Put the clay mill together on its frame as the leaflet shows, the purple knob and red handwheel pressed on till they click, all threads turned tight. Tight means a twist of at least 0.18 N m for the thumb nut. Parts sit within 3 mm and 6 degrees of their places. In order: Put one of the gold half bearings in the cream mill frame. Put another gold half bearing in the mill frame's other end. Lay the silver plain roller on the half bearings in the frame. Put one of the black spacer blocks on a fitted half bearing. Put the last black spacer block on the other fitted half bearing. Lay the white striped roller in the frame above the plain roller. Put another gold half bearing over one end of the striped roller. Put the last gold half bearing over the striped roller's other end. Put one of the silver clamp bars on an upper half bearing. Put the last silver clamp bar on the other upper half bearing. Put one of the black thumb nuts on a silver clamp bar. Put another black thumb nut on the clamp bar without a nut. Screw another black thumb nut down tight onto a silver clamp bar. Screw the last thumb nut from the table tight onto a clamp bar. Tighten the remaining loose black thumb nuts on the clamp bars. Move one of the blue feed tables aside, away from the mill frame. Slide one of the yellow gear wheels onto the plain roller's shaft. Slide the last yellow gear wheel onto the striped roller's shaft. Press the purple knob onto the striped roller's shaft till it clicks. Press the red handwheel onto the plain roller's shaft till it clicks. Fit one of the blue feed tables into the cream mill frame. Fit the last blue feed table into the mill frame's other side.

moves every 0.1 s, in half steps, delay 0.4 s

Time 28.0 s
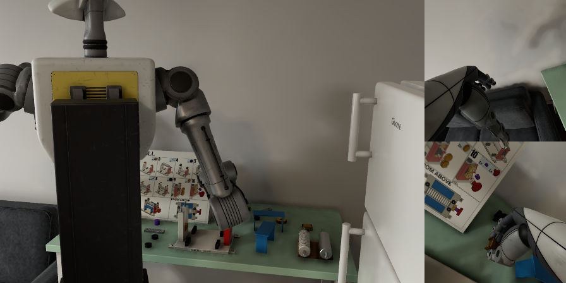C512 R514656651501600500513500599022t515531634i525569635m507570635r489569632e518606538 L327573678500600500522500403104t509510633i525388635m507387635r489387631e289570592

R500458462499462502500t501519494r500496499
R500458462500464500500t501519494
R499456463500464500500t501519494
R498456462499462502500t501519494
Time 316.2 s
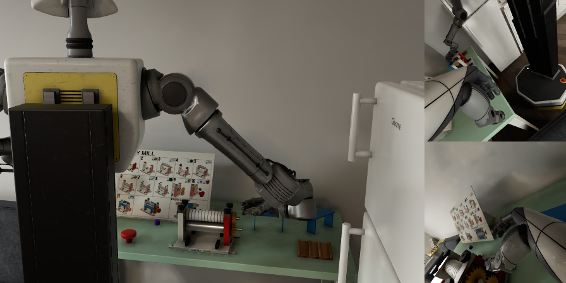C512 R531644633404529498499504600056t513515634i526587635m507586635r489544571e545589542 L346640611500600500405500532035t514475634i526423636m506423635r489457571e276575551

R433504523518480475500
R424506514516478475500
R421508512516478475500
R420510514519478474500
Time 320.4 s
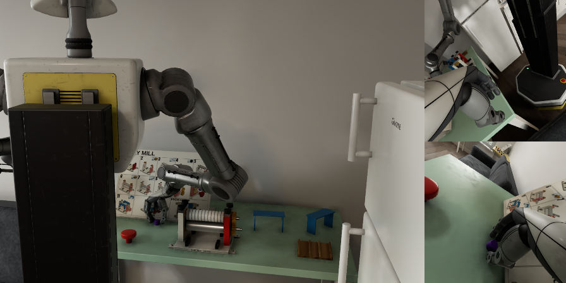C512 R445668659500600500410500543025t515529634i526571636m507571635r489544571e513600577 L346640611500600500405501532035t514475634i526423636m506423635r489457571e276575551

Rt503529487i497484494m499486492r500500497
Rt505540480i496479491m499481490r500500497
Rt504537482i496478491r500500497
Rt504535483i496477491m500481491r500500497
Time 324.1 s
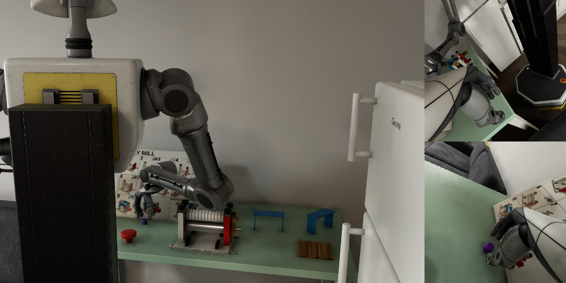C512 R432664660500600500424500565039t514523634i526578635m507579635r489544571e502607574 L346640611500600500405501532035t514475634i526423636m506423635r489457571e276575551

R501510498t501509500i500494500m500490500
Rt500501500i500494500m500495500
Rt500505498i499497499m500498499
Rt501515494i498493497m500495496r500500497
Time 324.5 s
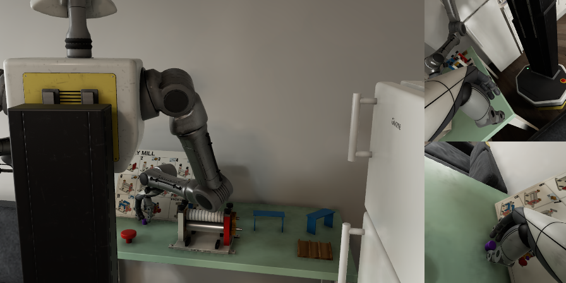C512 R432667660500600500424500565025t515531634i526571636m507572635r489544571e501608573 L346640611500600500405501532035t514475634i526423636m506423635r489457571e276575551

Rt503524491i498490496m499491495
Rt502524491i498489496m499490495r500500497
R503494499t502522492i498488496r500500497
R504476497499500502500t502522492m500489496r500500497
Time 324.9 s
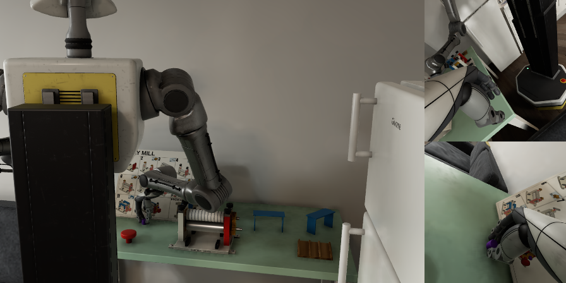C512 R432668660500600501424500565016t516534635i526565636m507565636r489544571e500608573 L346640611500600500405501532035t514475634i526423636m506423635r489457571e276575551

R504452497498502504500t502522492m500490496r500500497
R509430496495506509500t502522492r500501497
R517414493492510514500t502522492r500501497
R523402492491512518500t502522492r500501497
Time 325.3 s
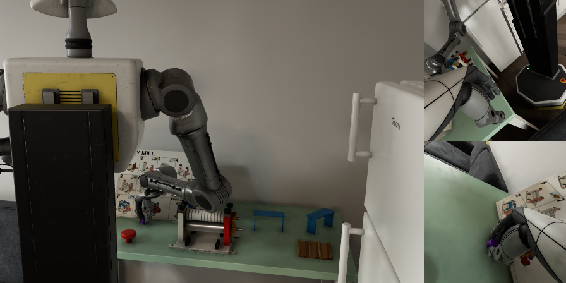C512 R432668660500600501424500565013t516536634i525566635m506565635r489544567e500608573 L346640611500600500405501532035t514475634i526423636m506423635r489457571e276575551

R524398490489512521500t501522492
R525396491489514521500t501522492r500501498
R526398489489514521500t501522492
R533404486488516523500t501522492r500501499
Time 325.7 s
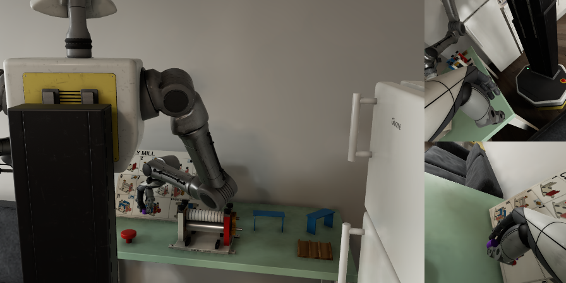C512 R433654660494600498427497569013t516536634i525566635m506565635r489545563e506606573 L346640611501600500405501532035t514475634i526423636m506423635r489457571e276575551

R547418480485516524500t501522492
R568446471483518527500t501522492e542496459
R586474462485518528500t501522492e547500434
R598492457485518528500t501522492e552498421
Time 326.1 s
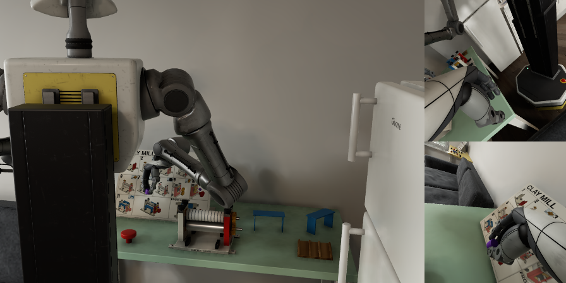C512 R438632658479597492436492576013t516536634i525566635m506565635r489546561e513604572 L346640611500600500405501532035t514475634i526423636m506423635r489457571e276575551

R600500454485518528500t501522492
R600504454485520528500t501522492
R600504454485520528500t501522492
R600504454483518527500t501522492
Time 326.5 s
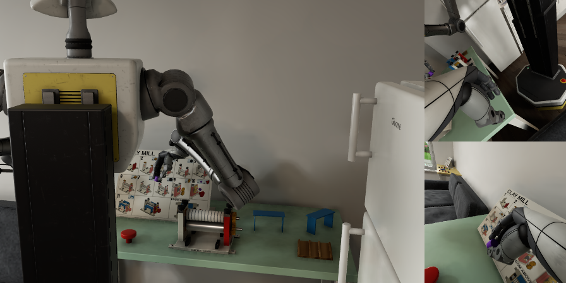C512 R453620651457589486450489586013t516536634i525566635m506565635r489546560e525602558 L346640611501600500405501532035t514475634i526423636m506423635r489457571e276575551

R599504456483518527500t500522492e526486430
R599504456486518526500t500522492e518488433
R598504453486518526500t500522492e516488436
R596504452485518528500t500522492e512486443
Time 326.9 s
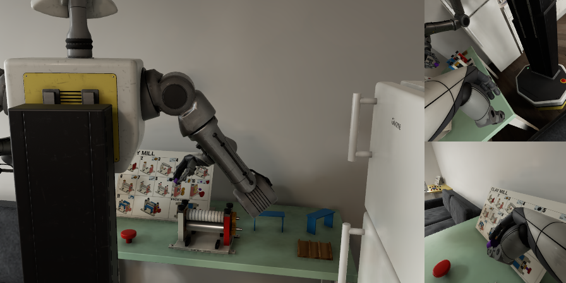C512 R471620643440579485463490592013t516536634i525566635m506565635r489546560e533601544 L346640610500600500405501532035t514475634i526423636m506423635r489457571e276575551

R596504452485518528500t500522492e509486450
R598504453485518528500t500522492e508488456
R595504454484518525500t500522492
R595504454484518525500t500522492
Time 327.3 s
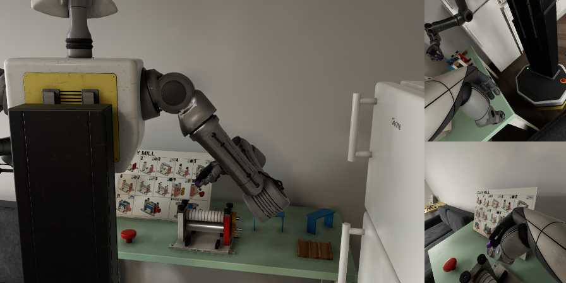C512 R491620633424563486478494597013t516536634i525566635m506565635r489546560e538598528 L346640611500600500405501532035t514475634i526423636m506423635r489457571e276575551

R593506454486518526500t500522492
R582518458485518528500t500522492
R567536464485518528500t500522492
R548558474486518526500t500522492
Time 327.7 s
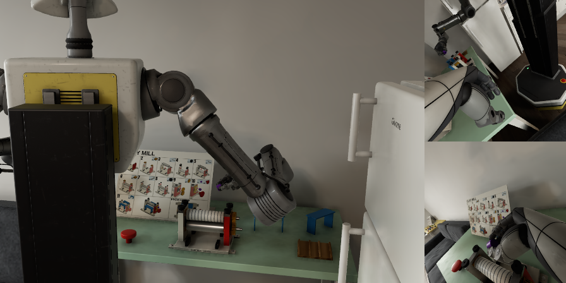C512 R512620624411545492492502600013t516536634i525566635m506565635r489546560e539595517 L346640610500600500405500532035t514475634i526423636m506423635r489457571e276575551

R533574481486518526500t500522492
R525580484486518526500t499522492
R520580484485518524500t499522492
R511568488488514518500t499522492
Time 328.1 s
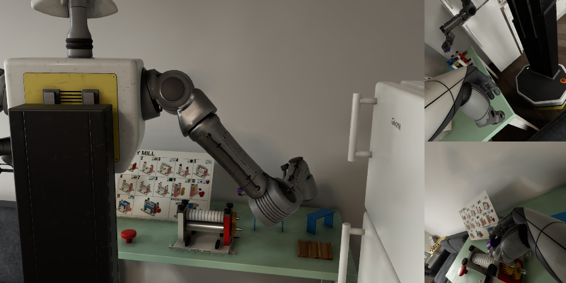C512 R530624615403525502505513599013t516536634i525566635m506565635r489546560e539594512 L346640610500600500405500532035t514475634i526423636m506423635r489457571e276575551

R499550493492510514500t499521492
R485528499495506509500t499521492
R477510501t499521492
R482500499t499521492i498487495
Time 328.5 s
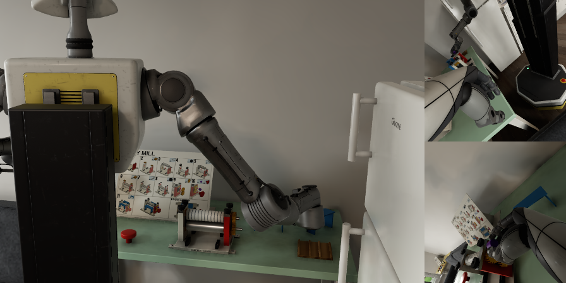C512 R536640612401506513515526596013t516536634i525566635m506565635r489546560e534599516 L346640611500600500405500532035t514475634i526423636m506423635r489457571e276575551

R492498498t499521492
Rt499521492
Rt499521492i498488496
Rt499521492
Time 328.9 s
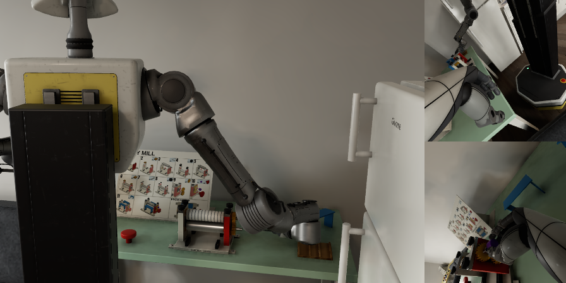C512 R534647612402499518517531594013t516536634i525566635m506565635r489546560e531602518 L346640611500600500405500532035t514475634i526423636m506423635r489457571e276575551

Rt499521492
R498498499t498521493
Rt498521493
R498498499t498521493
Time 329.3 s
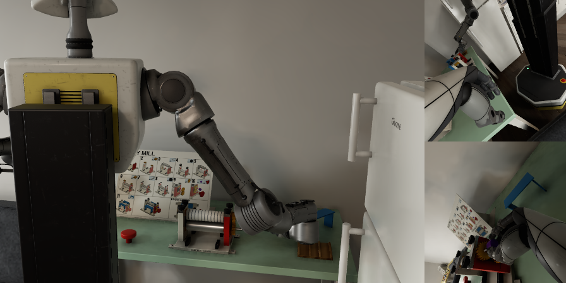C512 R533647612402499518517531594013t516536634i526566635m506565635r489546560e530602517 L346640611500600500405500532035t514475634i526423636m506423635r489457571e276575551

Rt498521492
Rt498521492
Rt498521492
R497498496500502500500t498521492
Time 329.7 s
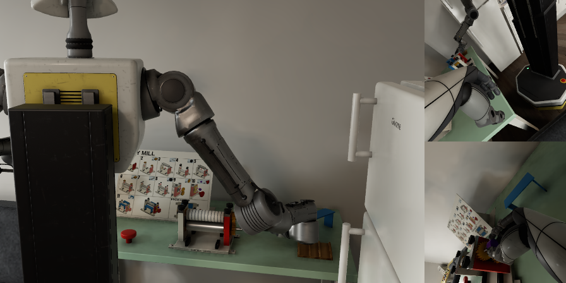C512 R533647612402499518517531594013t516536634i526566635m506565635r489546560e530602517 L346640611500600500405500532035t514475634i526423636m506423635r489457571e276575551

R492498494501502503500t498521492
R489498494502502505500t498521492
R490498497t498521492
R489498499t498521492
